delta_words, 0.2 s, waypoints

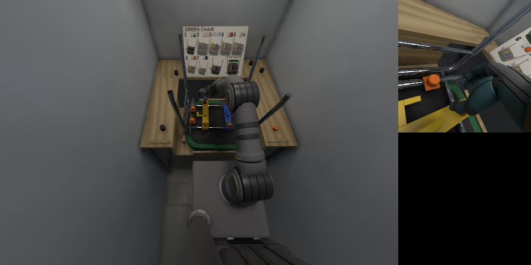R 16 678 602, -12 99 -8, -57 -1 82, 38, tips 12 14 105, 20 65 106, 5 65 106. Base. Head 0 62. Camera 834, 0 88 47, 100 0 0

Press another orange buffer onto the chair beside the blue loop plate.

R right 70 up 18 away 8 tipaway 2 cw 5 tipright 3 open 2t500499500i500501500m501500500 B500500500
